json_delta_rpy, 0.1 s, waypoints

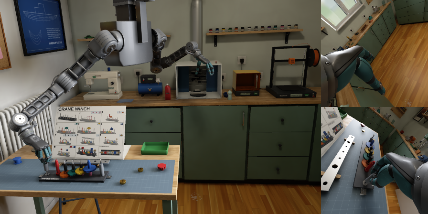R 22 -706 88, 3 2 -100, 98 18 3, 12, tips 16 34 124, 24 61 125, 6 59 125, -10 43 56. L 303 439 354, 0 0 -100, -100 0 0, 96, tips 15 12 123, 21 -106 124, 4 -106 125, -13 -107 122. Base. Camera 1159 -1285 660, -57 77 -28, 81 58 -5

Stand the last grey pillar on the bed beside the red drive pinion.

{"right": {"position": {"x": -0.1, "y": 0.0, "z": -18.9}, "rotation": {"roll": -0.2, "pitch": 0.1, "yaw": 0.0}, "grip": 0.00, "thumb": {"thumb_x": 0.4, "thumb_y": 10.1, "thumb_z": -3.0}, "index": {"index_x": -0.8, "index_y": -6.1, "index_z": -1.9}, "middle": {"middle_x": -0.1, "middle_y": -4.5, "middle_z": -1.9}, "ring": {"ring_x": 0.0, "ring_y": -0.9, "ring_z": 0.5}}, "left": {"position": {"x": 0.0, "y": 0.0, "z": -0.6}}, "base": {"forward": -0.6, "left": -0.3, "turn_left": 0.0}}
